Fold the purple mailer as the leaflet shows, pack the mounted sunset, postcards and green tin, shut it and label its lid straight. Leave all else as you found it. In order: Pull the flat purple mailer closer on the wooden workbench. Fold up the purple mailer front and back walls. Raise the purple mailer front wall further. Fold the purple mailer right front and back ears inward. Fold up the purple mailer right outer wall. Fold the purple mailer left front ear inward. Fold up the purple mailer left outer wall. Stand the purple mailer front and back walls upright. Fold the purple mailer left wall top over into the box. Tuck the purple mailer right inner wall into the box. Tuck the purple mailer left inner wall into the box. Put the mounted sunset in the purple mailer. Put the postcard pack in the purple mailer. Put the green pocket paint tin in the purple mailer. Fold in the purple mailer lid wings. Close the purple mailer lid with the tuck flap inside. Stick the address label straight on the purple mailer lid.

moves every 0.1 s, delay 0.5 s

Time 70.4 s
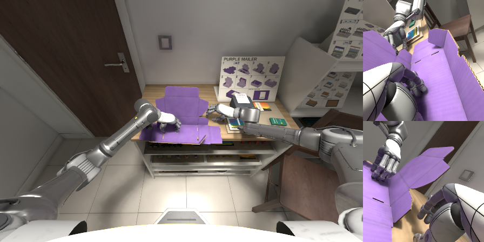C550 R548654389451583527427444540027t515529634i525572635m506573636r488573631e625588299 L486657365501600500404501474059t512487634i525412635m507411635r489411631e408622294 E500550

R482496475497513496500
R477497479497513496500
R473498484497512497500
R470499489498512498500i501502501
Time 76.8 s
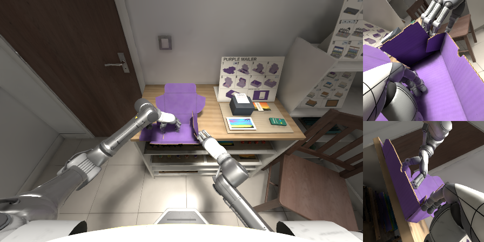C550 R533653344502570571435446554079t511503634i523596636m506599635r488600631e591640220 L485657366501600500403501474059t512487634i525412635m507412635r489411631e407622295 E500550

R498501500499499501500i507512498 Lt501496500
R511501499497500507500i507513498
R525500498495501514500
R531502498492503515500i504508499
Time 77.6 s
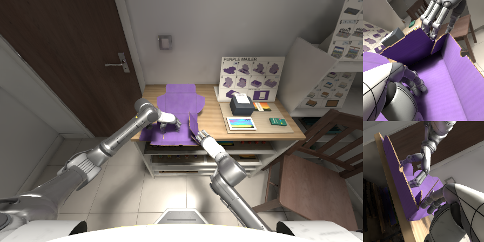C550 R535653343503575566439449560083t511503634i528604635m506599635r488600631e591641222 L486657366501600500403501474059t513486634i525412635m507410635r489411631e408622295 E500550

Ri496494501
hold
Lm499499501
R501496501499499500500t500499499i500498500m500498500r500498500 L498506499t500498500m500501500r500501500
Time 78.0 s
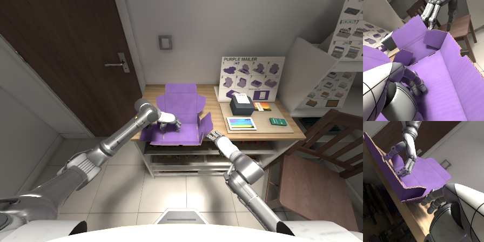C550 R549656341492585552454451573084t511503634i529607634m506599635r488600631e603635220 L486657366501600500403501474059t513486634i525412635m507410635r489411631e408622295 E500550

R510481503498495500500t500502500i500497500m500497500r500497500 L494489501500499497500
R518465506496490500500t501503500i500495500m500496500r500496500 L490470503t500498500i500502500m500502500r500502500
R517456508494487500500t501505500i500496500m500496500r500496500 L489465500502497495500i500500501m499500500r500503500
R510453510493485499500i500495500m500496500r500496500 L488474495503495494500t501486499i499508500m500504500r500505500
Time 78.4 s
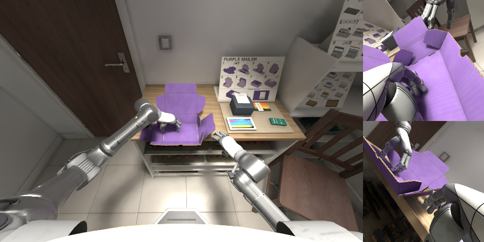C550 R552656340491587548457453577081t511503634i525600635m506599635r488600631e607633221 L486657366501600500403501474059t513486634i525412635m507410635r489411631e408622295 E500550

R499455513493484498500t501504500m500496500r500497500 L487484492503495493500t500499500i500502500m500501500r500501500
R490459516493484497500t500504500i500497500m500499500r500496500 L487489492503495493500t500498500i500504500m500504500r500503500
R478468518492484496500t501519499i499489500m500494500 L488493491502494493500t500501500i500503500m500505500r500504500
R466478520492484496500t500502500i500497500m500497500 L488494491502494493500t501497500i500505500
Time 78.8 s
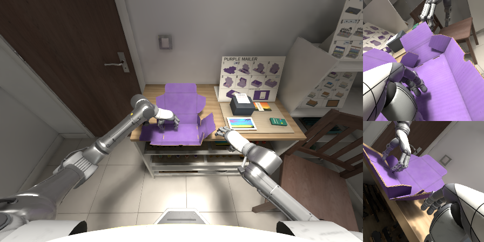C550 R557646342486589543449457574075t511504634i525596635m506596635r488596631e621625227 L483649366503600501404503473056t513485634i525413635m507412635r489412631e405620295 E500550

R457487520493485495500t500501500i500498500m500496500r500497500 L488495490503494493500i500505500m500505500r500505500e494511476
R452494520494486495500t499497500i500501500m500497500r500496500 L488495488504494493500t500497500i500505500m500505500r500505500e496512473
R450499520494486494500i500499500 L488495486504493493500t500497500i500505500m500505500r500505500
R452504520494486494500t500500499i501500500m500499500r500499500 L488496485504492493500t500497500i500505500m500505500r500505500
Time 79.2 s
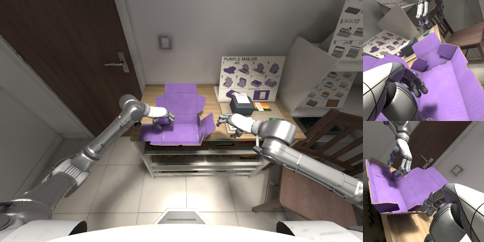C550 R555628348482594530431466564066t512510634i525591635m506592635r488592631e643598251 L478642364513599506407514465048t514480634i525417636m506415635r489416631e399621288 E500550

R460518519494486493500t500499500i500501500m500501500 L488498481504490493500t501497500m500505500
R469533518494487493500t500498500m500502500r500502500 L487498475505488492500t501497500i500502500m500504500r500503500
R477542515495489494500i500501500 L487500470506487492500t501496500
R483546511496491495500i500501500 L489502467506485493500t500491498i500506498m500502499
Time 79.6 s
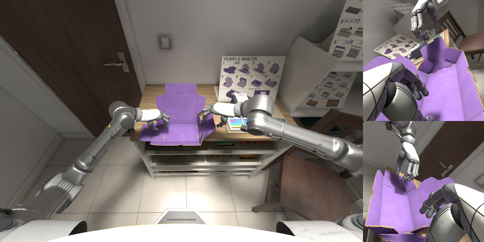C550 R537625356484598516416479550056t513515634i525587635m506587635r488588631e638588280 L474640359523597512413526458038t514477634i525423636m506422635r489422631e396626277 E500550

R487548505498494497500 L490504466505484494500t500501500i500501500m500501500e527518433
R491547500500497498500 L492507465504484495500t500499500i500501500e536515432
R496533498 L494514467502483497500t500490498i499505499m500503499e544512436
R499516498 L497520470499483500500t500501500i500498500m500499500e552508443
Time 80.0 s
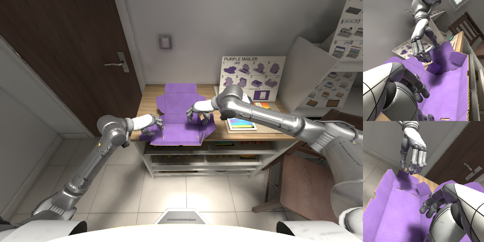C550 R521635364493600503406492533057t513514634i525587635m506588635r488588631e622586303 L469639351531592523425539447030t515473634i525427636m506427635r489427631e395632258 E500550

R501508499 L501525475496483503500t499503501e552505456
R501509499 L503528482493484505500m500498501e543502471
L504528495491485505500e535504492
R501509499t500500501 L504523506491486504500e530507507
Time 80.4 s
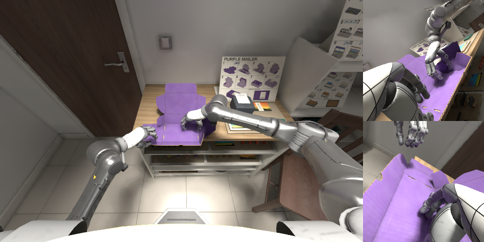C550 R516656366498600499403498525058t513514634i525588635m506588635r488589631e611593308 L464641337531587537443549434025t515470634i525430635m506428635r489428631e405639229 E500550

L503513507494492503500e519506509
L503505503e507502505
Rt500501501m501501500 L502502501499500501500m500497501e502501503
Lm500495501e501501503
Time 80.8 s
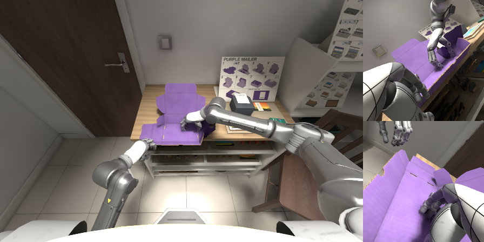C549 R516658368499600500403499526059t513513633i525588635m506588635r488589631e609596310 L463652329518591537460542418027t515471634i525428635m506428635r489428631e425641210 E500550

Rt500502501
Lm501495502
Lm501494502
L501502504499502500500e491501508
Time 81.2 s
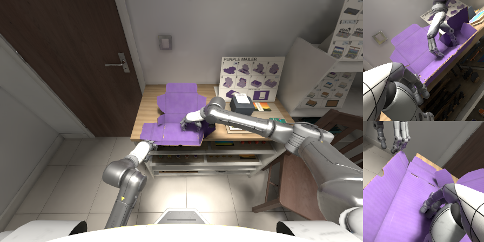C549 R516657368499600500403499526059t512513634i525588635m506588635r488589631e609595310 L463657330512594533468535412025t515471634i525428635m506431634r489428631e433643211 E500550

L498502511497506501500m501494502e467502523
Rt500502500 L495501519496510502500m501493502e448500539
Rt500501500 L495497523494512502500e448497548
Rt500508499i500497500m499499500 L498493523493513503500m501492502e457495552
